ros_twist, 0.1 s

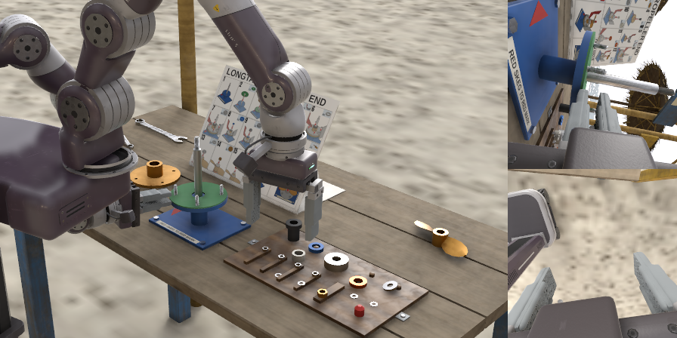R 68 -547 337, 0 0 -100, 0 -100 0, 94. L 438 -38 89, 88 -47 -6, 5 -3 100, 12. Base. Camera -916 -1068 945, 78 46 -42, 50 -87 0

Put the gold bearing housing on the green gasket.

right_twist: {linear: {x: 0.000, y: 0.000, z: 0.000}, angular: {x: 0.00, y: 0.00, z: 0.00}}
right_gripper: {position: 0.094}
left_twist: {linear: {x: -0.052, y: 0.086, z: 0.032}, angular: {x: -0.07, y: 0.16, z: 0.09}}
left_gripper: {position: 0.012}
cmd_vel: {linear: {x: 0.000, y: 0.000}, angular: {z: 0.00}}
